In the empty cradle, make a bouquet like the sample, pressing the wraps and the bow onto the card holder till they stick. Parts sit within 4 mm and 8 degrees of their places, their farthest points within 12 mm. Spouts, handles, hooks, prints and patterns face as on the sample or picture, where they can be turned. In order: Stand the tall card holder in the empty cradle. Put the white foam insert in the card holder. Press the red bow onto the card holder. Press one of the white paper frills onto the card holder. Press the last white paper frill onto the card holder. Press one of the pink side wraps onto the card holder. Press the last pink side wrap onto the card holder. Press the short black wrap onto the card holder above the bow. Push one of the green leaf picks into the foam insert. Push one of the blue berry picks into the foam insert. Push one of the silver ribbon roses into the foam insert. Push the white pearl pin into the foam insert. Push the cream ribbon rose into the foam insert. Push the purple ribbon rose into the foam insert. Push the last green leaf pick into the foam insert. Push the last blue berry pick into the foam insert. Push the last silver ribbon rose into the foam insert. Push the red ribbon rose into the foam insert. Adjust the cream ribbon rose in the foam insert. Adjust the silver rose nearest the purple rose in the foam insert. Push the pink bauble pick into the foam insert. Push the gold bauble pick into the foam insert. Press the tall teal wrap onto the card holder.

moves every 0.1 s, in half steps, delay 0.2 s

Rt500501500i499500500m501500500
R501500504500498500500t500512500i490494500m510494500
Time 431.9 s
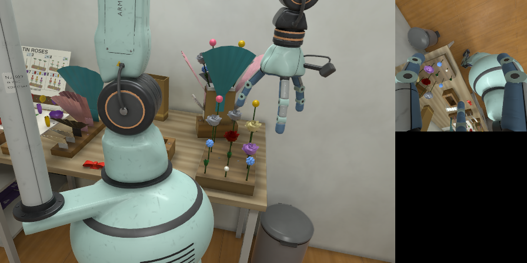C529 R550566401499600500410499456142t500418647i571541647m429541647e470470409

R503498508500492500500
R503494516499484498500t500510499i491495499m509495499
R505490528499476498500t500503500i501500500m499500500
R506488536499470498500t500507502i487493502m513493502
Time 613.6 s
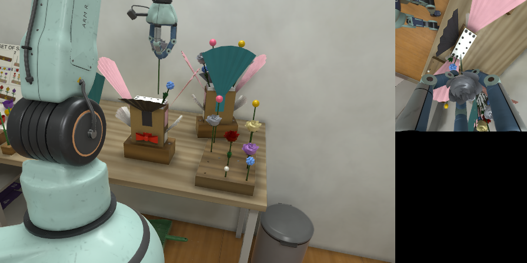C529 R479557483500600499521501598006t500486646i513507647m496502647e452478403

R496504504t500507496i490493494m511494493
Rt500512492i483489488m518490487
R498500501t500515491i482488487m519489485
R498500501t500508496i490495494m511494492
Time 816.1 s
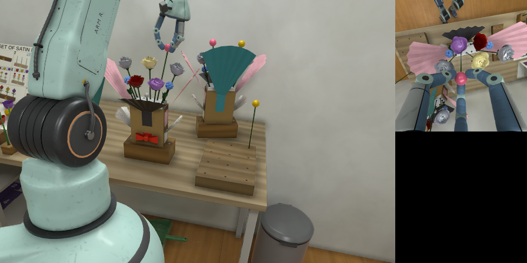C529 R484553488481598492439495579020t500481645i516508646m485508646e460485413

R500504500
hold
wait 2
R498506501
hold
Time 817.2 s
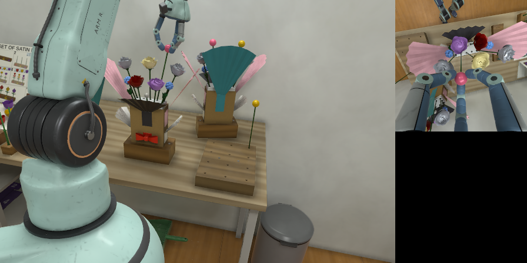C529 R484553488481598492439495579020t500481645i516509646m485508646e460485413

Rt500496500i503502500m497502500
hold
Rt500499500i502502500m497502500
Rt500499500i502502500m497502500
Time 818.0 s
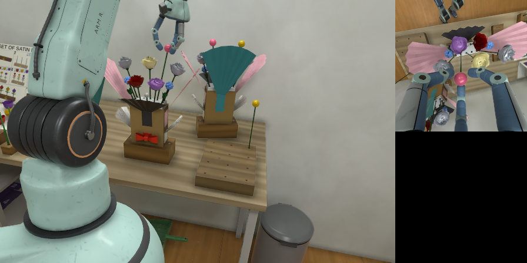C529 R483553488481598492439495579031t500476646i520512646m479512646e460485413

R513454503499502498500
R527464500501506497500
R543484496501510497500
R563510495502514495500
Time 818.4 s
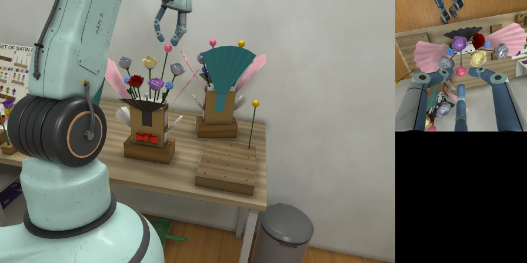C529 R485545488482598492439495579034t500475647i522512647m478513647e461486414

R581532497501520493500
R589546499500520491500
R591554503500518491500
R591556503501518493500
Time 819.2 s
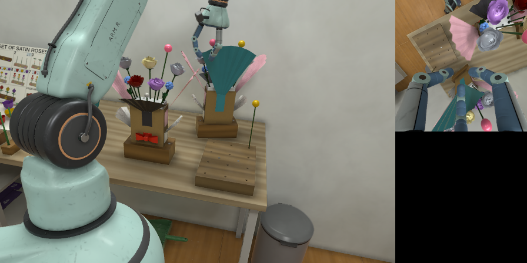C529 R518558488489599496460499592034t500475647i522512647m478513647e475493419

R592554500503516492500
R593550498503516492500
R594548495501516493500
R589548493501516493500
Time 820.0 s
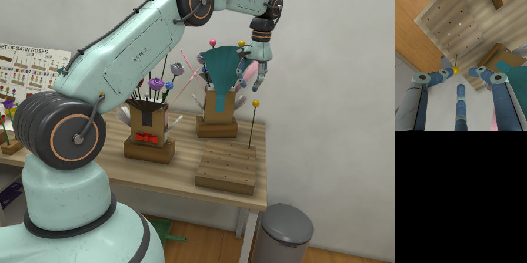C529 R558581487498600499483501599034t500475647i522512647m478513647e498515425

R504548500
R501540502
R500526500
hold
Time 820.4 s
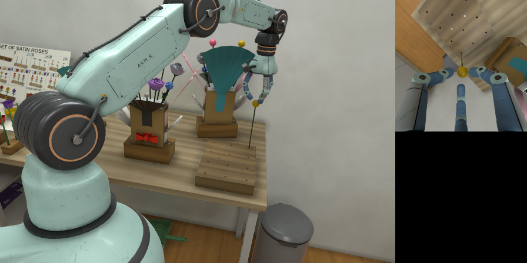C529 R562592486500600499486501599034t500475647i522512647m478513647e501520426

hold
R500500500
hold
Rt500505500i495498500m505497500
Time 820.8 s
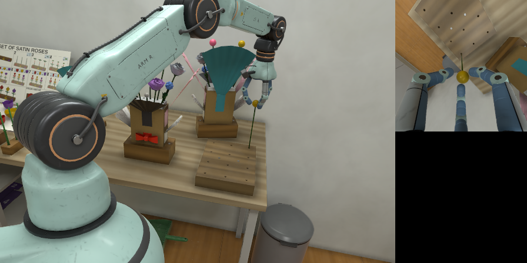C529 R562595486500600499485501599034t500475647i522512647m478513647e501520427

hold
Rt500505500i495497500m505497500
Rt500505500i495497500m505497500
Rt500504498i495497497m506497497
Rt500508496i489493494m511494494
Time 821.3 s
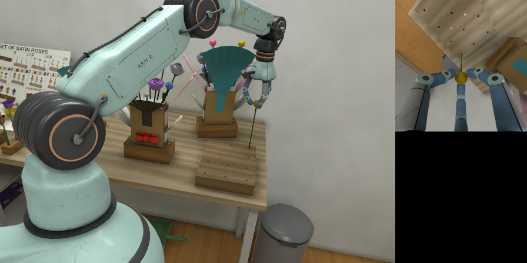C529 R562595486500600499485501599024t500480647i518510647m482510647e501520427

Rt500512494i483490490m517490490
Ri484491491m516491491
hold
Ri485492492m515492492
hold
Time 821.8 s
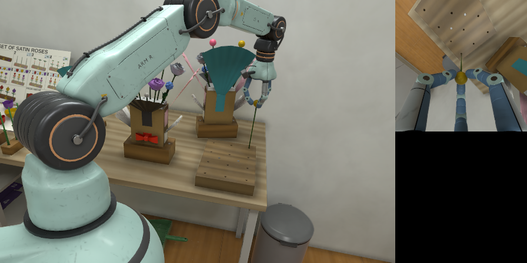C529 R562595486500600499485501599020t500482646i516509646m484509646e501520427

hold
R500488500
R500474500
R500456500
R497444499
R487436497
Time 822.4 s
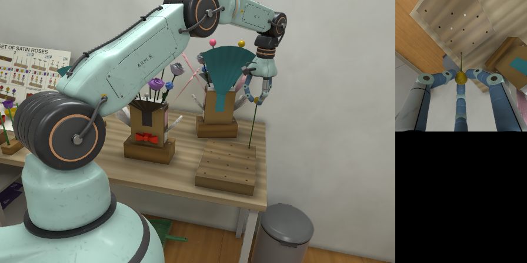C529 R562591486500600499485501599020t500482646i516509646m484509646e501519426

R474434493
R453430488
R435428486498498501500
R420432489497494504500
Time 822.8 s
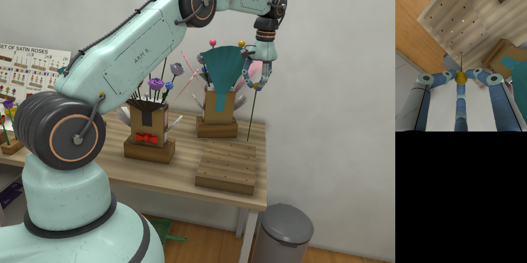C529 R558577485500600499486501599020t500482646i516509646m484509646e498514424

R411440493499490503500
R408454504498488501500
R405462517500486500500
R404472533501484502500
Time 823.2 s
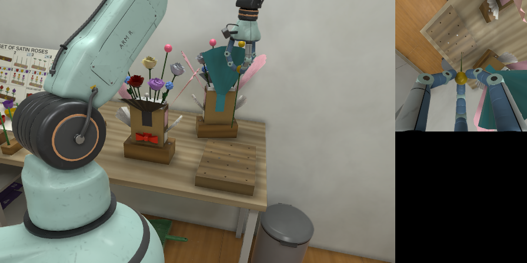C529 R541563483499600499480501598020t500482646i516509646m484509646e486499419

R405478542501482502500
R407484547503482501500
R406486550503482501500
R405486548502484499500
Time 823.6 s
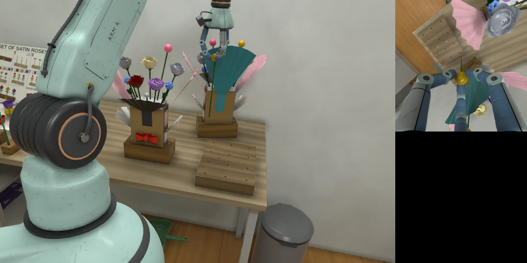C529 R520558491500600499468501595020t500482646i516509646m484509646e474492418

R405486546500486500500
R404484540498490501500
R403482534497494499500
R402474523496502497500
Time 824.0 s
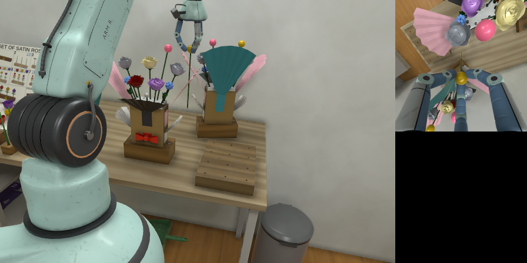C529 R499555501500600499458501591020t500482646i516509646m484509646e465491421

R400468510494506496500
R402462496492514493500
R407458484490520489500
R417456473490526489500
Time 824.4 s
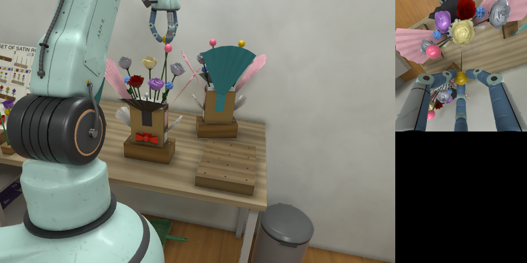C529 R478549505504600495460506591020t500482646i516509646m484509646e457492423

R434462466492528488500
R453474470494524488500
R472488476495516491500
R485500483496512496500
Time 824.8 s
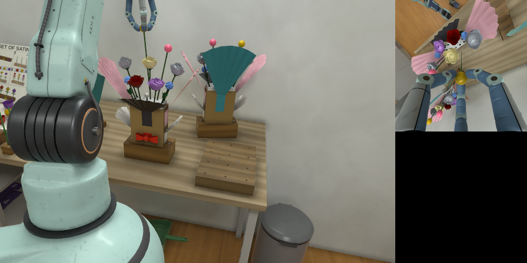C529 R461540499512599488479514597020t500482646i516509646m484509646e448489421

R492506488
R497508495499504498500
R499506498
hold
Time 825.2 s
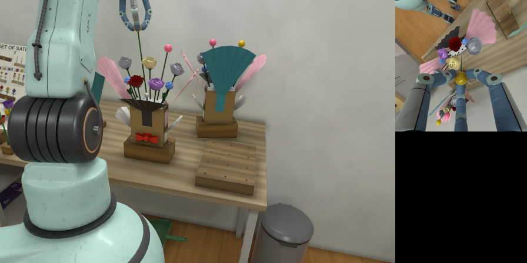C529 R458540495514598485487517598020t500482646i516509646m484509646e445487418

hold
R502500499
hold
hold
hold
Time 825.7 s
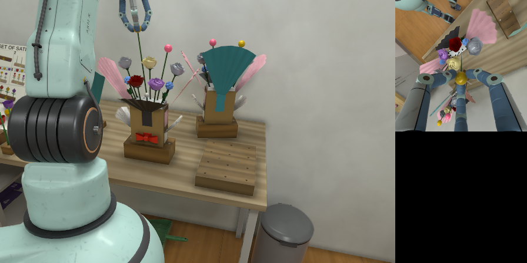C529 R458540495515598485487517598020t500482646i516509646m484509646e445487418

R488502499498500501500
R481504498
R486506498
R495508498
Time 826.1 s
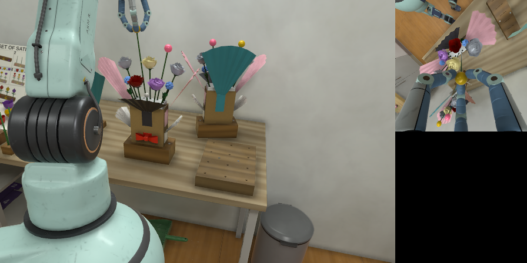C529 R457540495514598484487518598020t500482646i516509646m484509646e445487418

R502510499
R502510499
R502512499
R501512497
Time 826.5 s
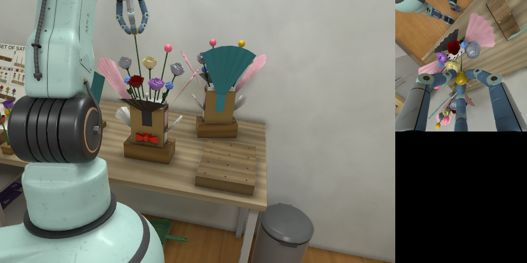C529 R456542495514598484487518598020t500482646i516509646m484509646e444487418

R501508497
hold
hold
hold
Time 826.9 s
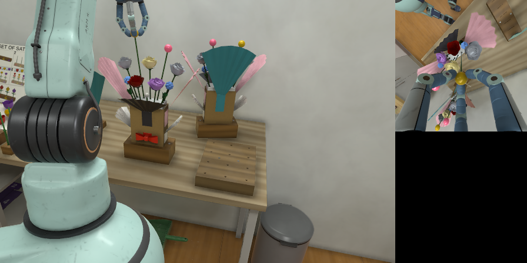C529 R456544494514598484487518598020t500482646i516509646m484509646e445487417

R502506499t500514494i484490491m516490491
R502512499t500514493i483490490m517490490
R504520498
R504528496
R504530496
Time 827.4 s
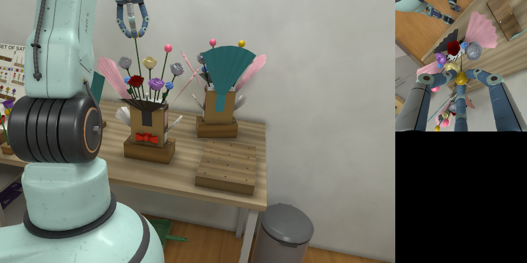C529 R456545494514598484487518598020t500482646i516509646m484509646e445486417

R504528496
R504524498
R504520498
R502516499
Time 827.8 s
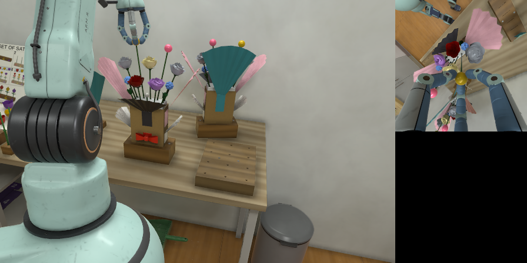C529 R457551493514598484487518598020t500482646i516509646m484509646e445486416

R502512499
R502510499
hold
hold
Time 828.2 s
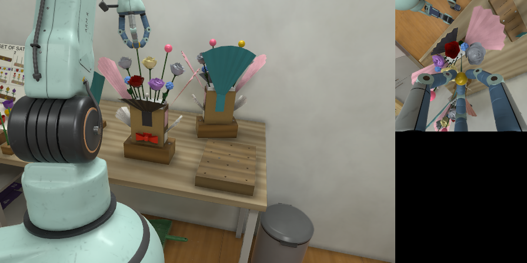C529 R457553493514598484487518598020t500482646i516509646m484509646e445486416

hold
hold
R500504500t500507497i491495496m509495496
R500502500t500501500i499500500m501500500
Rt500498500i502501500m498501500
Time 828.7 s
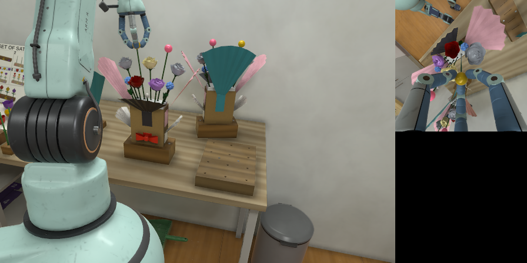C529 R457553493514598484487518598021t500482646i516509646m484509646e445486416

Rt500496500i503502500m497502500
Rt500496500i503502500m497502500
Rm498501500
Rt500498500i502501500m497501500
Rt500498500i502501500m498501500
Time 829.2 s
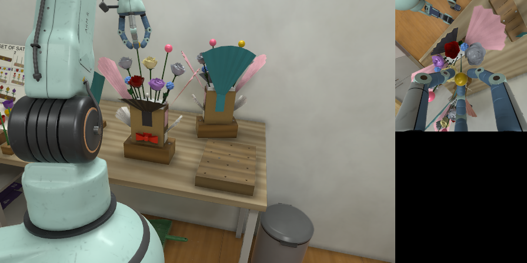C529 R457553493514598484487518598028t500477646i519511646m481511646e445486416

R500498500
R498492501
R497482504m499501500
R496472504
R494468505
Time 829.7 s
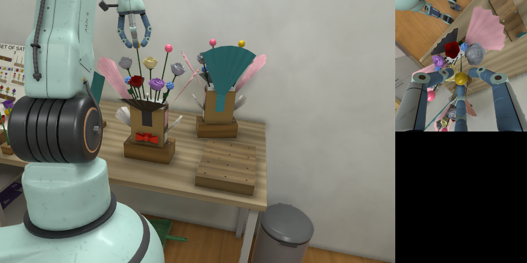C529 R457552493514598484487518598033t500475646i521513646m479512646e445486416

R496474504
R497482504
hold
hold
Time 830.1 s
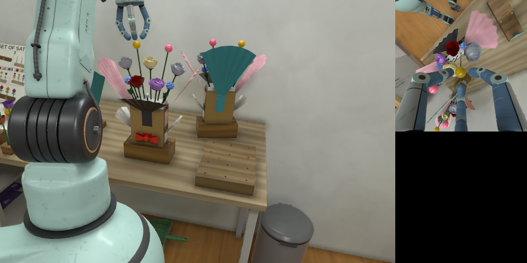C529 R456546494514598484487518598034t500475646i521513646m478513646e445486417

hold
B502502502
B508506506
B517513513
B525520519
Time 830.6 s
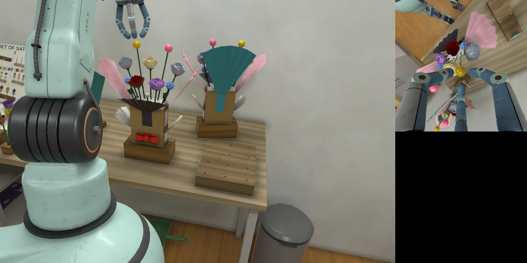C529 R456545494514598484487518598034t500475646i521513646m478513646e444487417

B532525525
R496500502499500498500 B538530530
B543534533
B545535535
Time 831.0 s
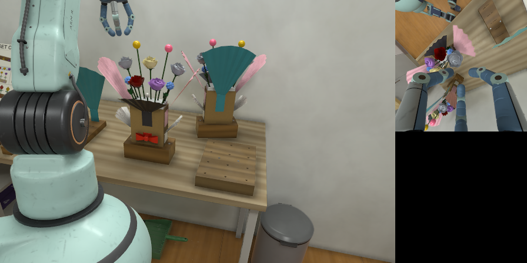C529 R438545502515598485482518597034t500475646i521513646m478513646e431487424

B545536536
B543535534
B539532531
B535528528
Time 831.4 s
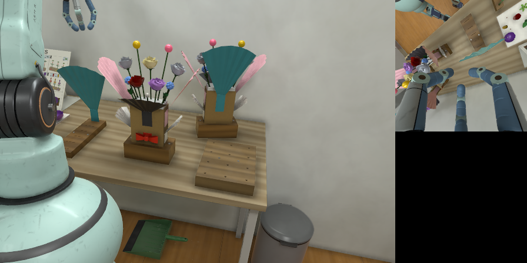C529 R403545514517598486472518594034t500475646i521513646m478513646e404487436

B530523524
B522517517
B514511511
hold
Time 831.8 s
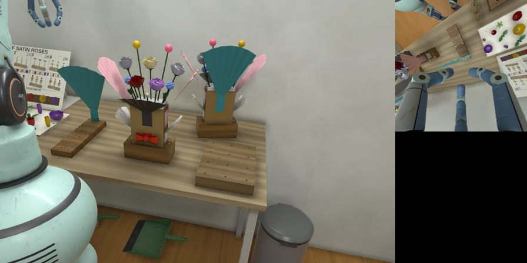C529 R376545520518598488465518592034t500475646i521513646m478513646e382487443

hold
hold
hold
hold
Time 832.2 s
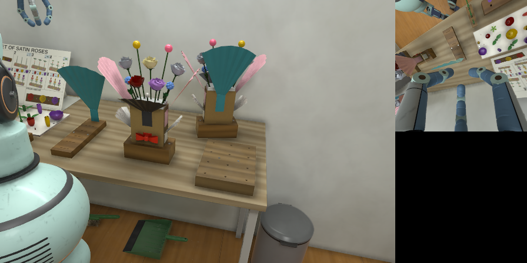C529 R367545521519598488462518591034t500475646i521513646m478513646e377487444

hold
hold
hold
R506506499502502502500t500498500i502501500m499501500
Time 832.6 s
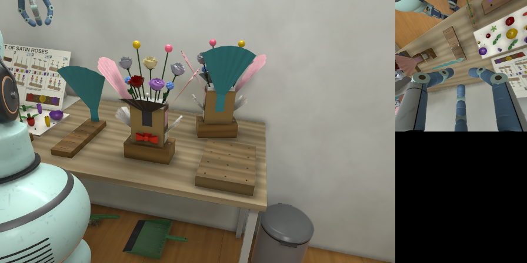C529 R368545521519598488462518591034t500475646i521513646m478513646e377487444

R514512497505506505500
R529522494508510511500
R543534491513514516500
R552542487516518519500
